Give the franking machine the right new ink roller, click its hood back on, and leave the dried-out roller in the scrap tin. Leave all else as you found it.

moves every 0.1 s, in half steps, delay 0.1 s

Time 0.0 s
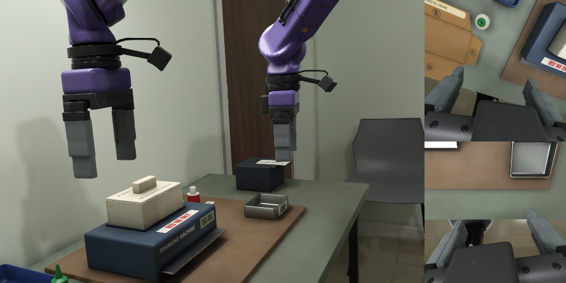C509 R537544459500600500530500595094e580437409 L463529390500600500531500595094e520457330

hold
B503500494
B511500479
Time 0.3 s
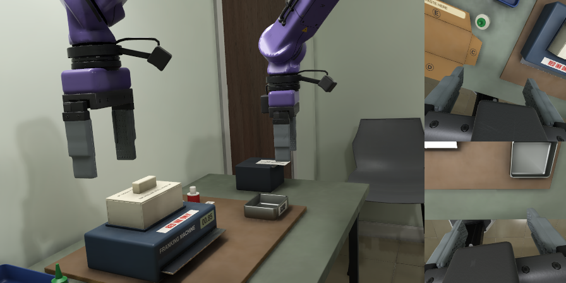C509 R537544459500600500531500595094e580437409 L463529390500600500531500595094e520457331

B521499460
R499504504 L496504507 B529499444
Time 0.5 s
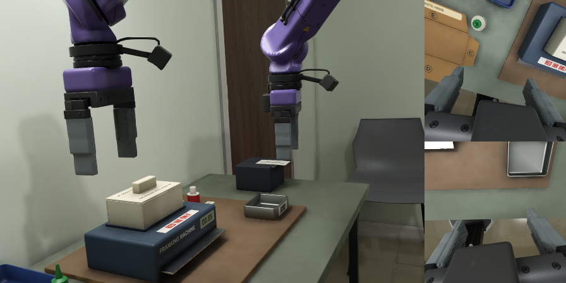C509 R539543463500600500535500594094e579437411 L462528397500600501535500594094e515457336

L496504510 B532498439
R500502506 L499502507 B530498444
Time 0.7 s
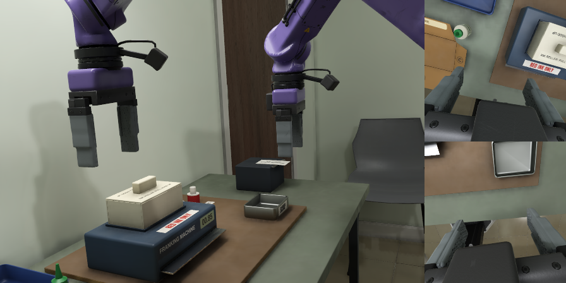C509 R542544471500600500543500590094e578437415 L459529412500600500543500590094e508457346

B523499458
R504496496 B512500480
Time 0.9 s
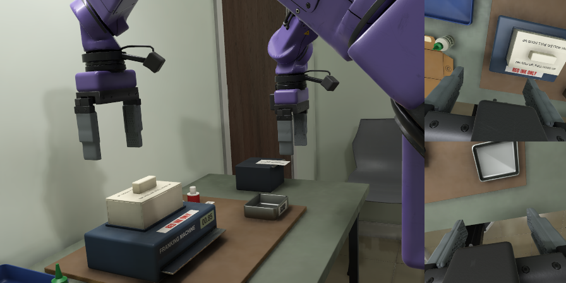C509 R545544477500600500549500587094e577437419 L458529425500600500549500587094e502457354

L502496491
R500496492 L501496490
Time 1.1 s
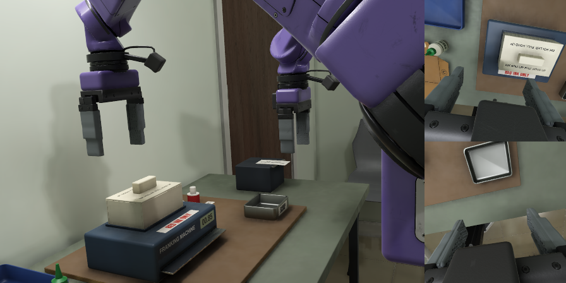C509 R545544478500600500550500586094e577437419 L458529426500600500550500586094e501457356

hold
hold
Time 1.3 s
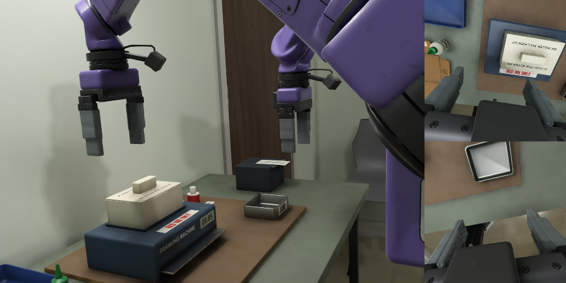C509 R545543476500600500550500587094e577437419 L459528425500600500550500587094e502457355

hold
hold
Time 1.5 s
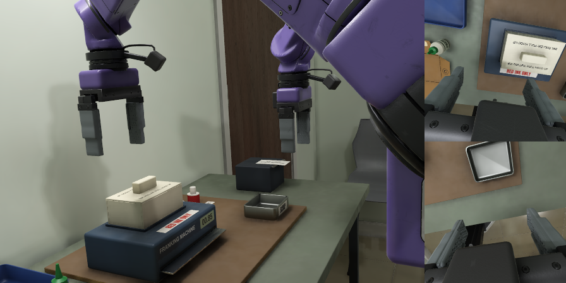C509 R545544477500600500550500587094e577437419 L458529425500600500550500587094e502457355

hold
hold
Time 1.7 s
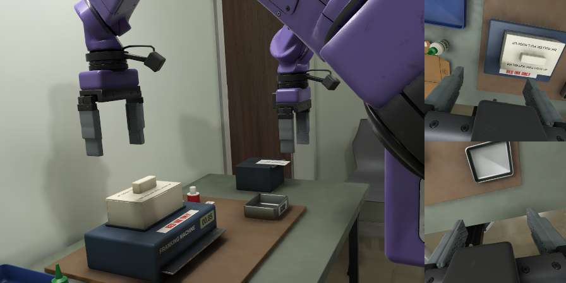C509 R545544477500600500550500587094e577437419 L458529425500600500550500587094e502457355

hold
hold
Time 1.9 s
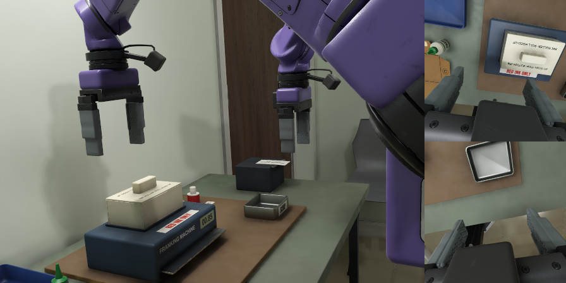C509 R545544477500600500550500587094e577437419 L458529425500600500550500587094e502457355

L503504508
L508508515
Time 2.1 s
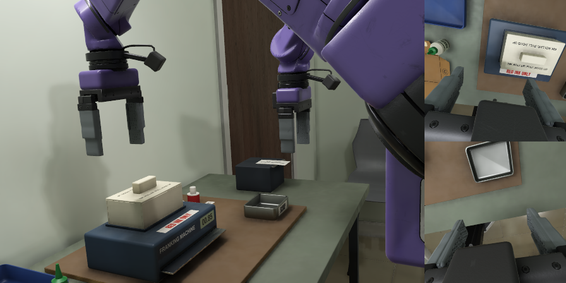C509 R545544477500600500550500587094e577437419 L458529425500600500550500587094e502457355

L516516533500498500500
L523524551
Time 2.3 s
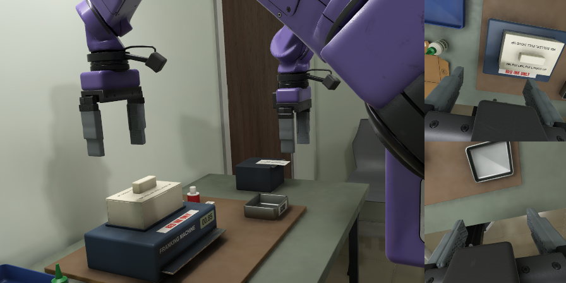C509 R545544477500600500550500587094e577437419 L459530427500600500550500587094e502458356

L533534574500496500500
L540544586e501562561
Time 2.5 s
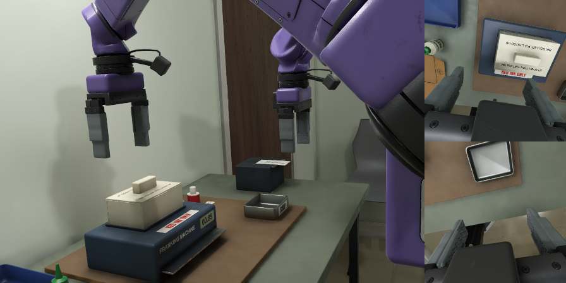C509 R545544477500600500550500587094e577437419 L461532431500600500549500587094e502461360

L539552582500496500500e495568555
L532556568e487568540
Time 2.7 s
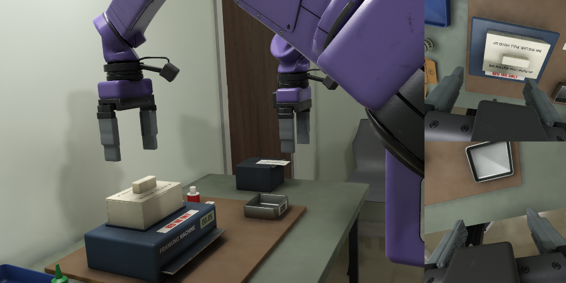C509 R545544477500600500550500587094e577437419 L464535438500600499549500587094e502466365

L520550543501496501500
L511540524
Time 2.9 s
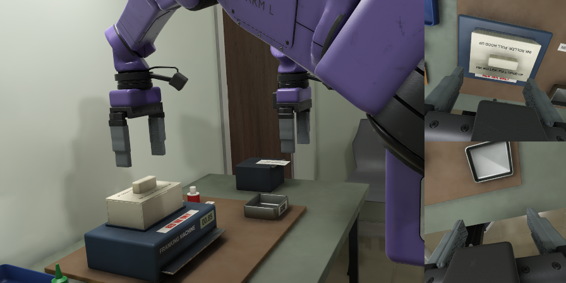C509 R545544477500600500550500587094e577437419 L466540443500600499548501588094e501471368

L505526510
hold
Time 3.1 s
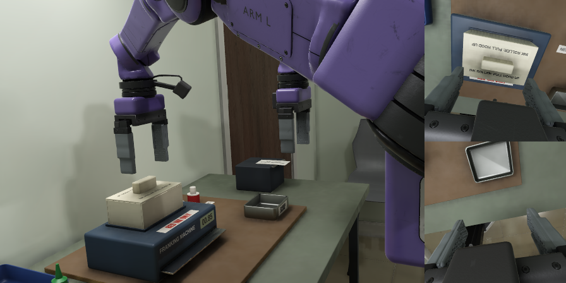C509 R545544477500600500550500587094e577437419 L467542444500600500547500588094e501473369

hold
hold
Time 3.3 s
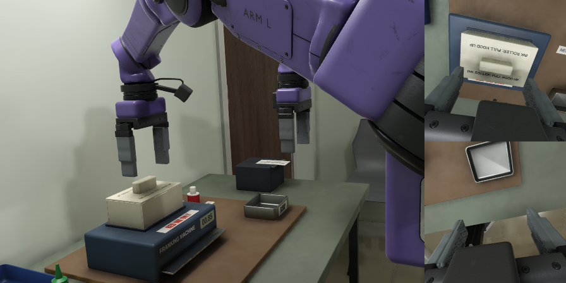C509 R545544477500600500550500587094e577437419 L467543444500600500547500588094e501473369

hold
hold
L496506502501500499491
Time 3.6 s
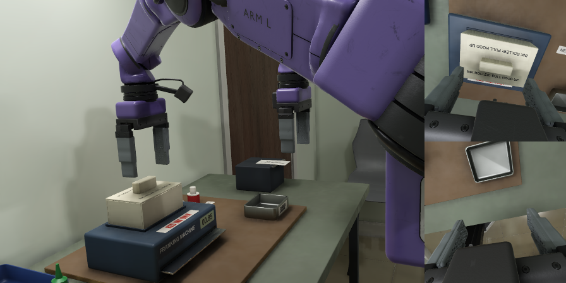C509 R545544477500600500550500587094e577437419 L467543444500600500547500588094e501473369

L492514503501500499480
L487532505
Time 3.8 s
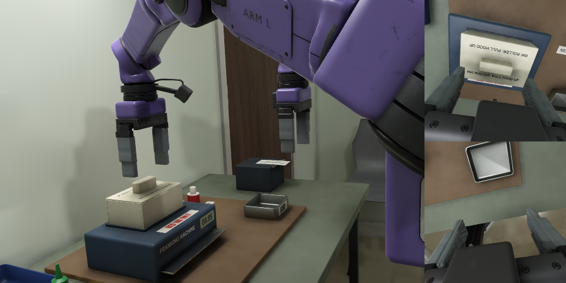C509 R545544477500600500550500587094e577437419 L467543444500600500547500588074e501473369

L486546506500502500500
L490548505
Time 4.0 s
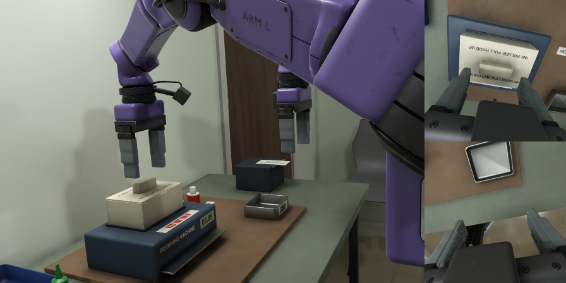C509 R545544477500600500550500587094e577437419 L466546444500600500547500588074e500476370

L494540503e488526508
L499526501
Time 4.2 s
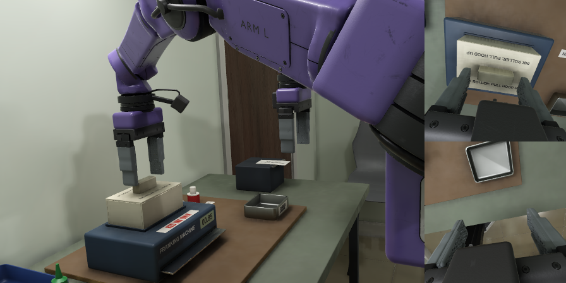C509 R545544477500600500550500587094e577437419 L465550445500600500548500588074e499478370

L500514500500500500497
hold
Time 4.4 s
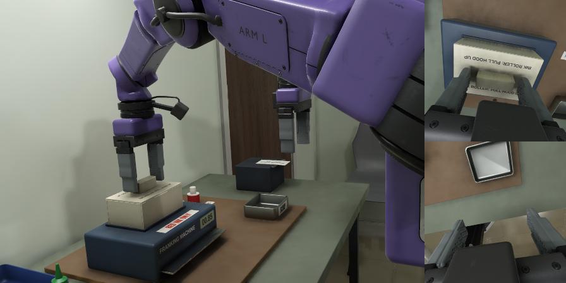C509 R545544477500600500550500587094e577437419 L465552445500600500548500588074e499479370

L500502500500500500460
L500500500500500500460
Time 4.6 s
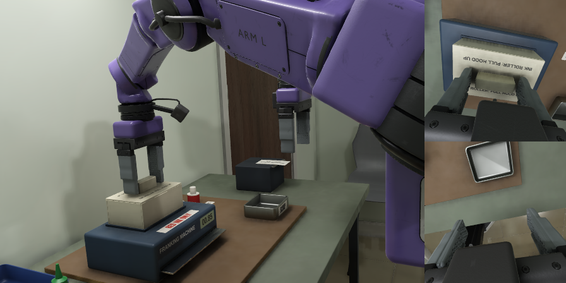C509 R545544477500600500550500587094e577437419 L465552445500600500548500588057e499479370

L500500500500500500490
L500500500500500500490
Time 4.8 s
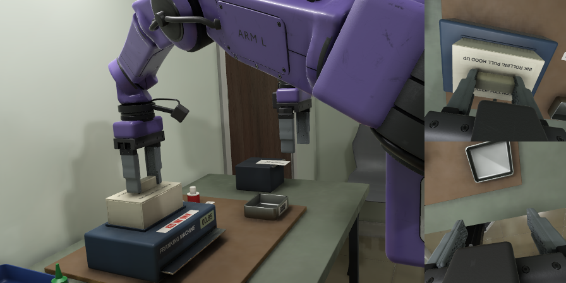C509 R545544477500600500550500587094e577437419 L465552445500600500548500588055e499479370

L500498500500500500490
L500490500
L500480500
L500468500
L500458500
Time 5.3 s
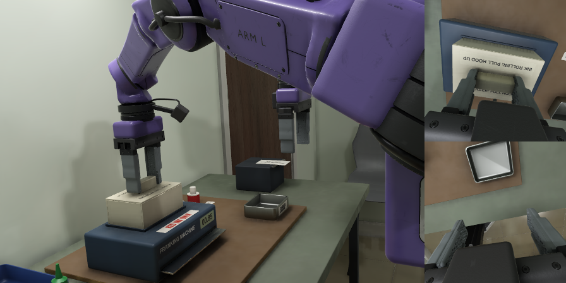C509 R545544477500600500550500587094e577437419 L465552445500600500548500588055e499478370

L501466499
hold
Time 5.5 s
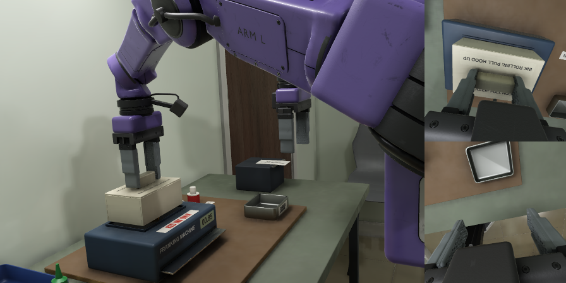C509 R545544477500600500550500587094e577437419 L465548445500600500548500588055e499477370

L499494499
hold
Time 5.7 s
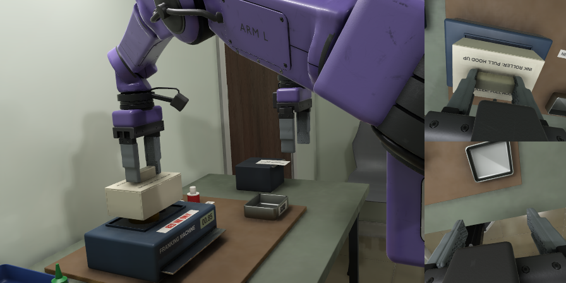C509 R545544477500600500550500587094e577437419 L465547445500600500548500588055e499477370

L500498500
hold
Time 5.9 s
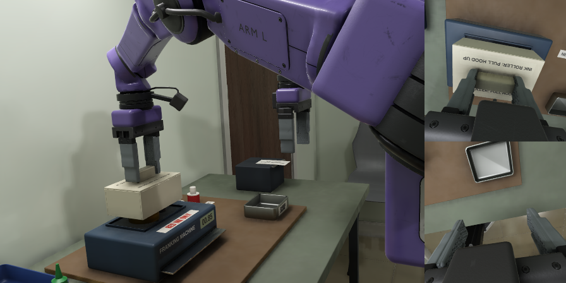C509 R545544477500600500550500587094e577437419 L465547445500600500548500588055e499477370

R493500496500500500496 L501496501
R454500485e495502506 L500486500
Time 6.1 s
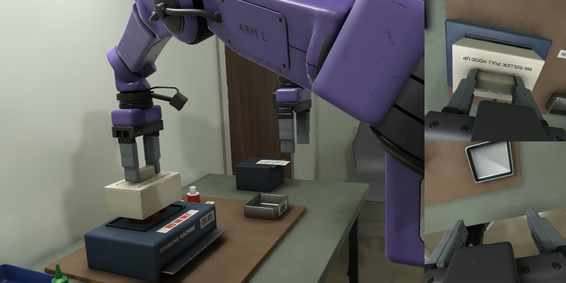C509 R545544477500600500550500587091e577437419 L465547445500600500548500588055e499477370

R410500468500500500496e491502522 L499472499
R372498456e483506530 L497446492
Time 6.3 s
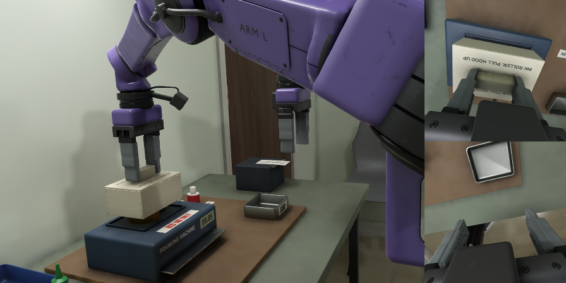C509 R542544476500600500550500587086e576437420 L465546445500600500548500588055e499477370

R355496448500500500496e473510538 L494426480
R351496447e462516538 L481430450
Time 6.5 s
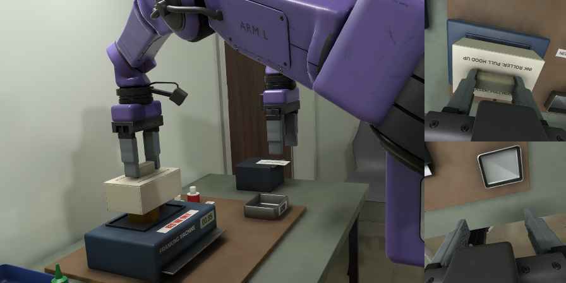C509 R533544473501600500550500587082e575438422 L465542445500600500548500588055e500474369

R349496445500500503496e453522539 L468448416
R349498445e448528539 L456470383
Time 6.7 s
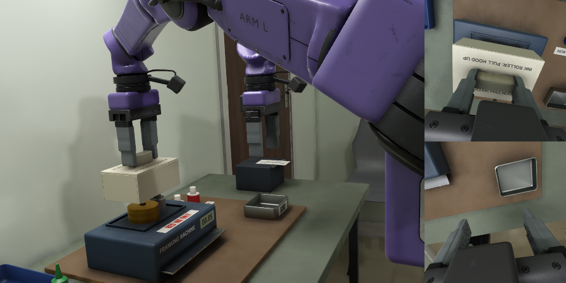C509 R521544469501600500550499587078e571439425 L463536442500600500548500588055e499469364

R348498444500500503496e439536536 L449486363
R348498444e434544537 L445494354
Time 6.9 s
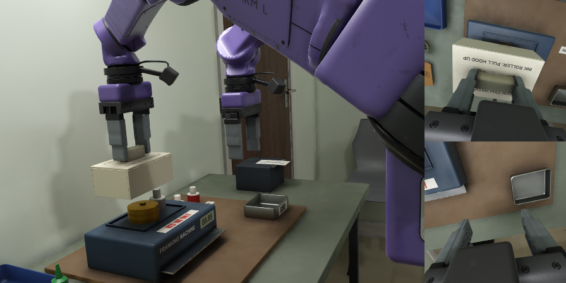C509 R510543465501600500550500587074e567442428 L460534433500600501548500588055e497463356

R348498447499500501497e429552535 L446498352
R349498448e425562537 L448500359
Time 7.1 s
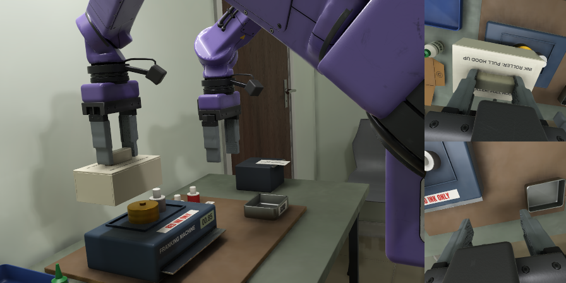C509 R499543461501600500550500587071e562445431 L456534422500600501548499588055e494458348

R352500448499500501496e421572530 L454500370
R361506450e422578529 L463500398
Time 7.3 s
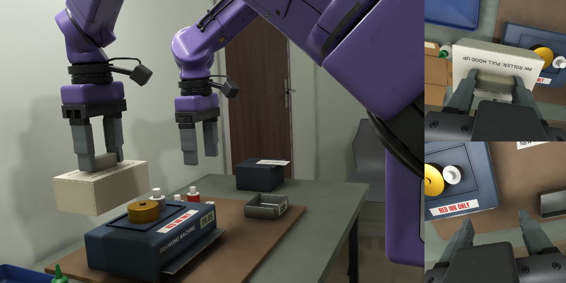C509 R487543457501600500550500587067e556450433 L452534411500600501548499588055e493455339

R377516457e426582521 L473500426
R411526470e443568518 L484500455
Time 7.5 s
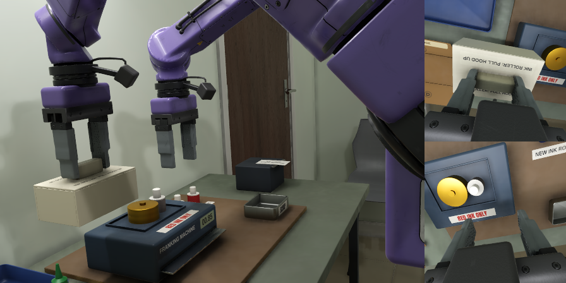C509 R477543453501600500550500587067e550457435 L449534403500600501548499588055e492454334

R446532482e462550514
R474526493e481528509
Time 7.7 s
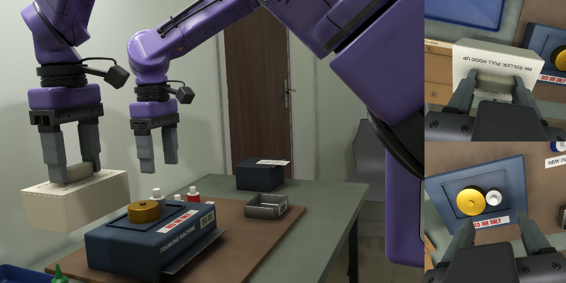C509 R469545450501600499550500587067e546461436 L447534399500600501548499588055e492453333

Re492512506
R496504499501500501500
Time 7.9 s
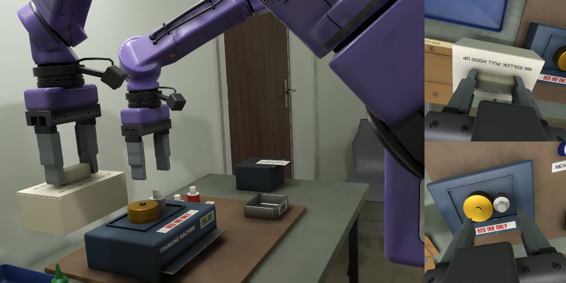C509 R468548450501600499550500587067e545463437 L447534399500600500548500588055e492453332

R499500499
hold
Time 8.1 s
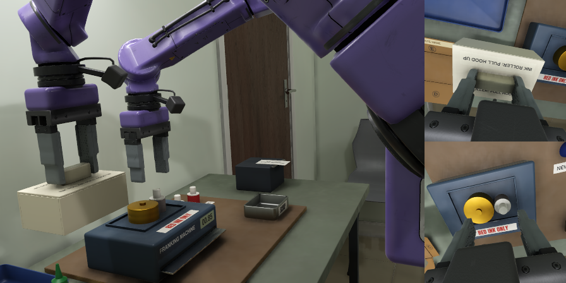C509 R467548450500600500550500587067e545463437 L447534399500600500548500588055e492453332

hold
R505508507500500500485
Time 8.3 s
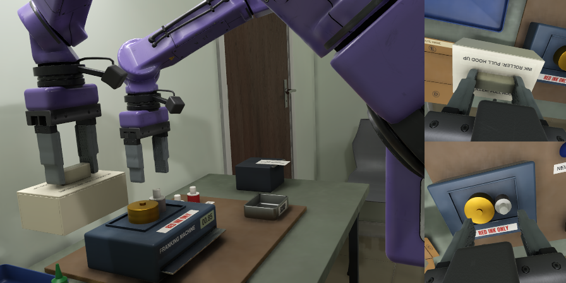C509 R467548449500600500550500587067e545463437 L447534399500600500548500588055e492453332

R508518512500500500467
R511538521
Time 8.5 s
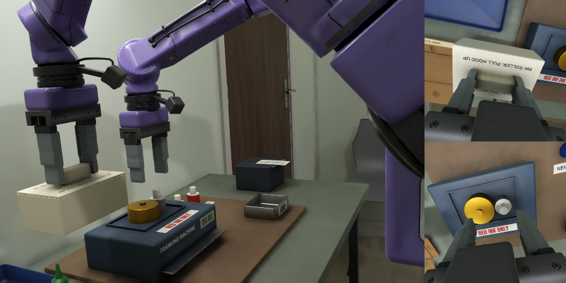C509 R467548450500600500550500587038e545463437 L447534399500600500548500588055e492453332

R512554522
R509556519
